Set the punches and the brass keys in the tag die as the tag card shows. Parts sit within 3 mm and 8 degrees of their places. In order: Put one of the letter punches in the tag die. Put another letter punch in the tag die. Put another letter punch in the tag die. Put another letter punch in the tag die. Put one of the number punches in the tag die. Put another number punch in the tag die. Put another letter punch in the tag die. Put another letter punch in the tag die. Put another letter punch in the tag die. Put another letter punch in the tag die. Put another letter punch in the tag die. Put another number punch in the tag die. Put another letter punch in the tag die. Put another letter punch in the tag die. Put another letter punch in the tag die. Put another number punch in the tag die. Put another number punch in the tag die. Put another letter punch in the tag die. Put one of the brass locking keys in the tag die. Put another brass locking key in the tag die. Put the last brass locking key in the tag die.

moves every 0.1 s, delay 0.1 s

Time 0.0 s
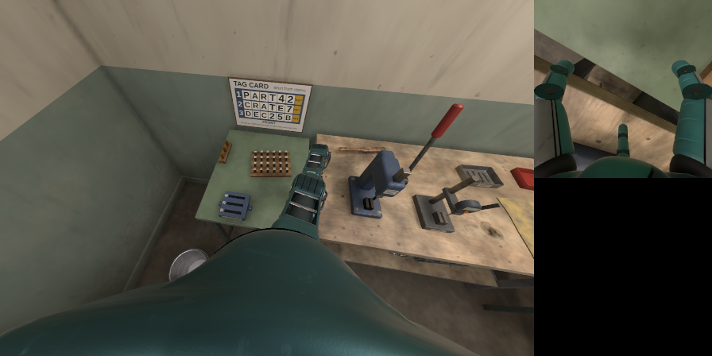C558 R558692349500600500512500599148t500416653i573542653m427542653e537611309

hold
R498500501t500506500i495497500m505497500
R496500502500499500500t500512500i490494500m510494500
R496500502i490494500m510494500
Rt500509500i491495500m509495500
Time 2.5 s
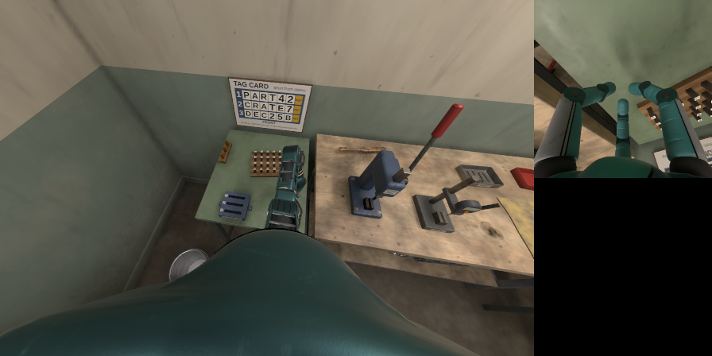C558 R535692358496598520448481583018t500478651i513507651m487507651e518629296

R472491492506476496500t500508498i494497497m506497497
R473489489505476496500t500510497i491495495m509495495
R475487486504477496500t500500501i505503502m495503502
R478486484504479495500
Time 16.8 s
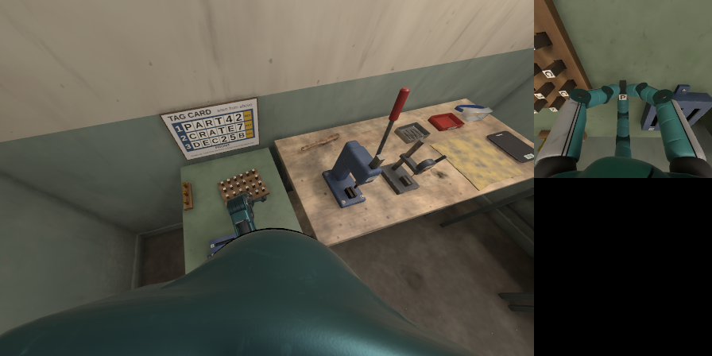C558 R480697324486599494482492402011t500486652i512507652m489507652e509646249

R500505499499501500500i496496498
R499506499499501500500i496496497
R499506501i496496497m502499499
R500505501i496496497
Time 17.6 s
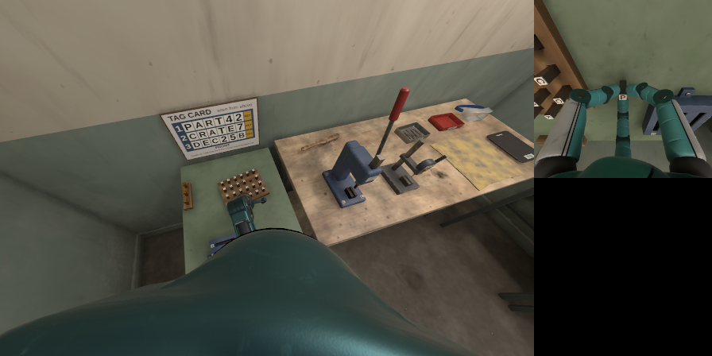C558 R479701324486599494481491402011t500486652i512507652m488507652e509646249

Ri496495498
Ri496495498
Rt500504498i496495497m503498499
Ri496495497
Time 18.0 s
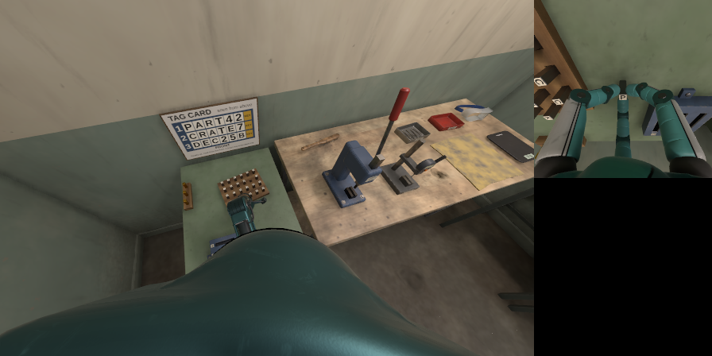C558 R479701324486599494481491402011t500486652i512507652m488507652e509646249

Rt500502499i498498499m501499499
Rt500499500i501500500m499500500
Rm499501500
Rt500498500i502501500m498501500
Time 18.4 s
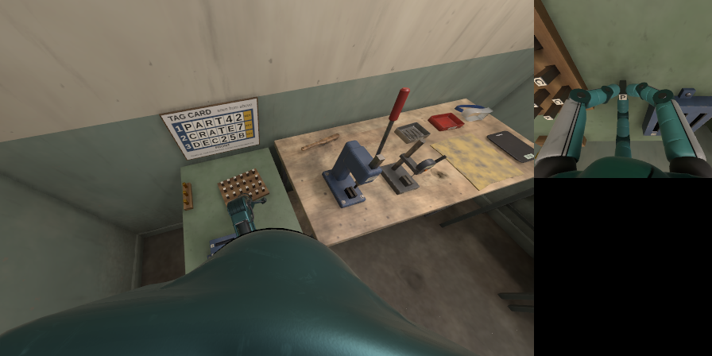C558 R479701324486599494481491402012t500485652i513507652m488507652e509646249

Rt500498500i502501500m498501500
Rt500498500i502501500m498501500
Rt500499500i502501500m498501500
Rm498501500
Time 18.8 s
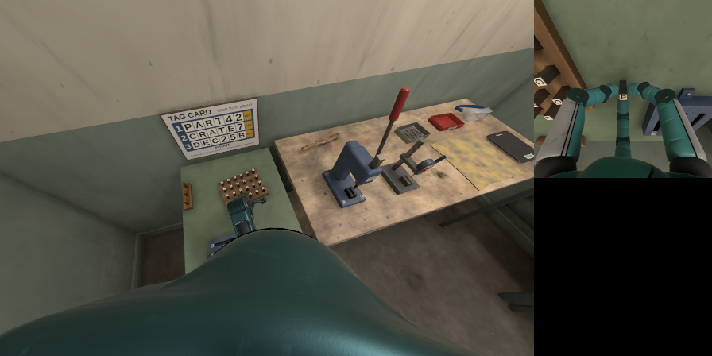C558 R479701324486599494481491402017t500483652i515508652m486508652e509646249

R500497500
R500493500500501500500t500499500
R500488500500505497500
R499484500500512494500
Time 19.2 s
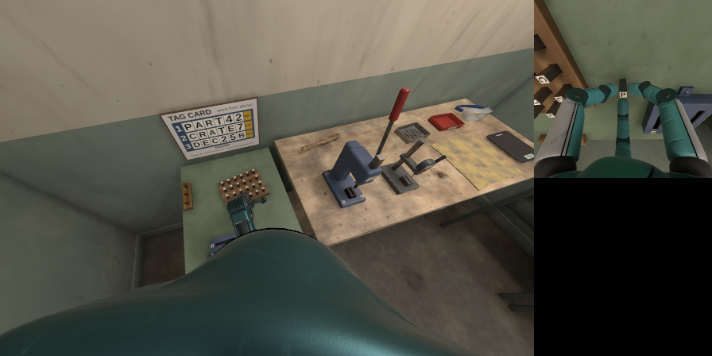C558 R479699324486599494479491403019t500482652i516509652m485509652e509646249

R498486501499518492500
R498492501498522490500
R498498501498522490500
R498500501497520491500
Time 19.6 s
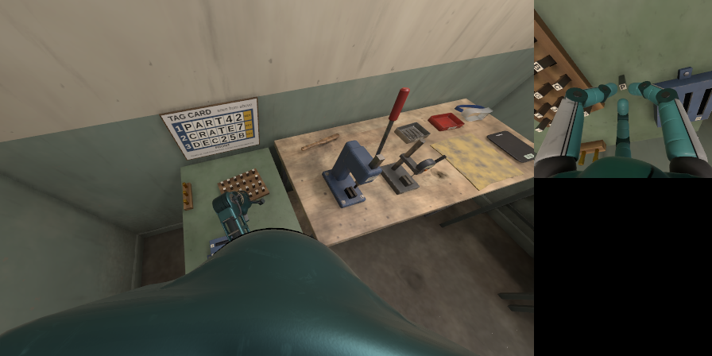C558 R479694324497600495452494413020t500481652i516509652m484509652e505646254

R499500501497516492500
R499499501497512494500
R499500501498509496500
R500500500499506497500
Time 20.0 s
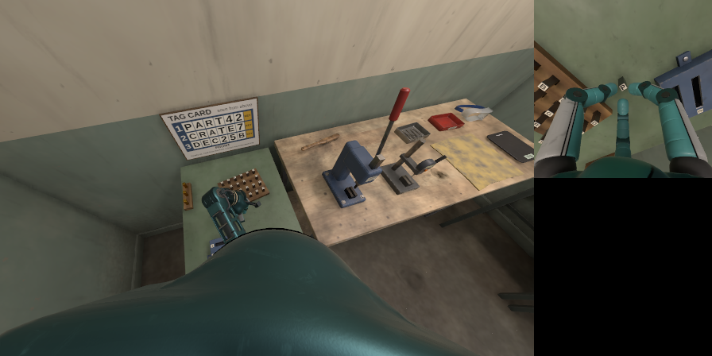C558 R479694324506599491433497426020t500481652i516509652m484509652e500644261

R500500500499503499500
hold
hold
R501504500500500500500
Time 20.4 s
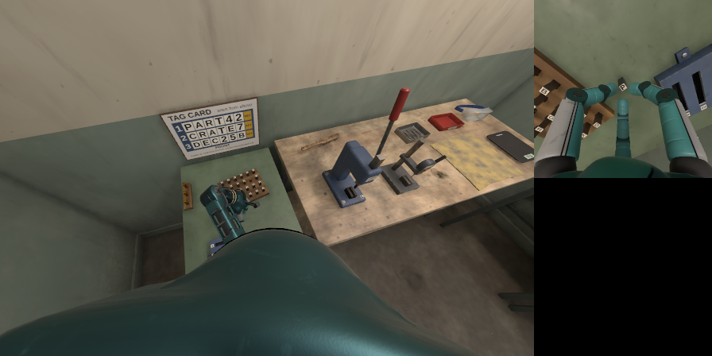C558 R479694324507599490430498429020t500481652i516509652m484509652e498644263

R501507499
R501510499500501500500
R500511499
R500509500
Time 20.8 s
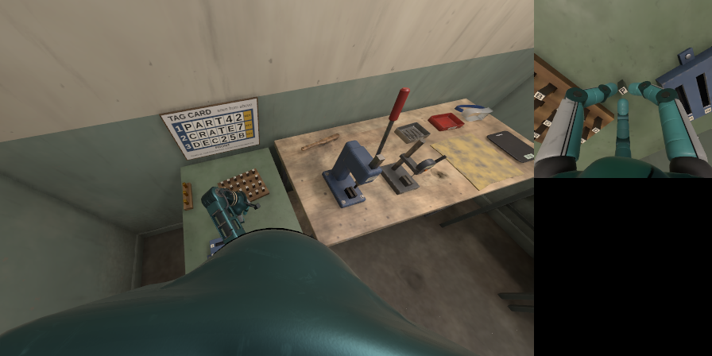C558 R479698324507599489429498429020t500481652i516509652m484509652e499644263

R500507500t500502500i498499500m502499500
R500505500t500504500i496498500m504498500
R500503500t500504500
Rt500504500i496497500m504498500
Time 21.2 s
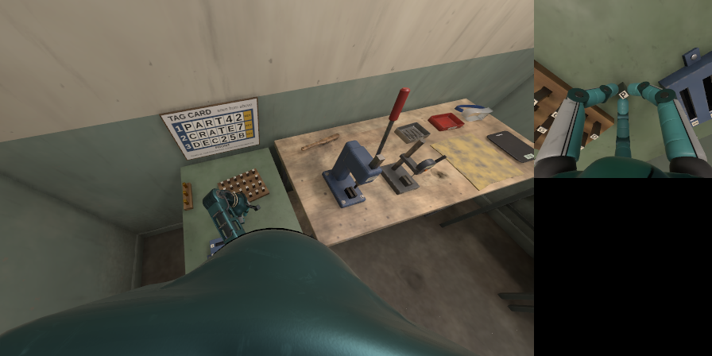C558 R479700324507599489429498429014t500485652i513508653m487508652e499644262

R500501500t500504500i495497500m502499500
Rt500502499i497498498m503498498
Rt500504498i493496496m507496496
R501500500t500507496i490494493m511494494
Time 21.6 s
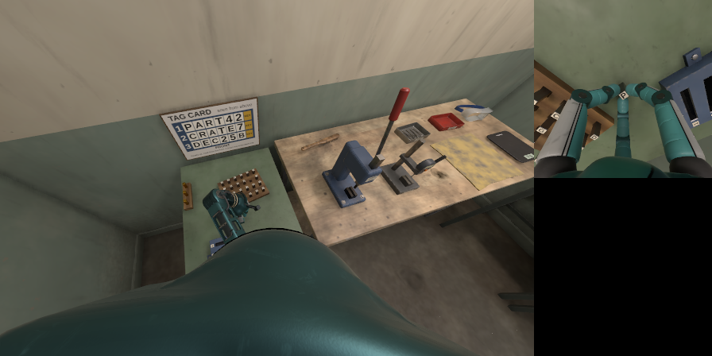C558 R479700324507599490429498429011t500486652i512507653m488507652e499644263

R500496500t500504498i494497497m506496497
R500491500
R500484500i496498498m505497498
R500478500t500503498
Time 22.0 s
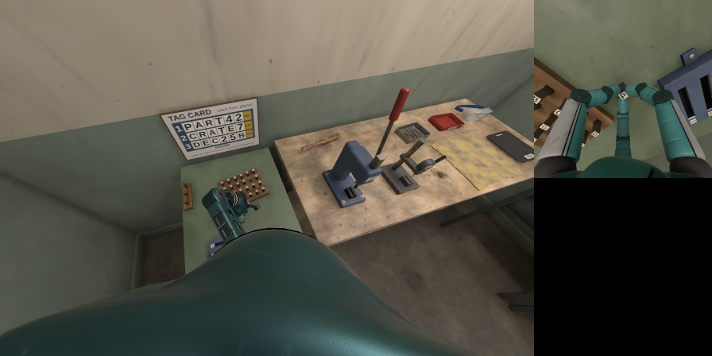C558 R479697324507599490429498429011t500486652i512507652m488507652e499644262

R498471498500497500500
R495467495500492500500m505497497
R489474485501480500500t500503499
R482484476501467501500m506496497
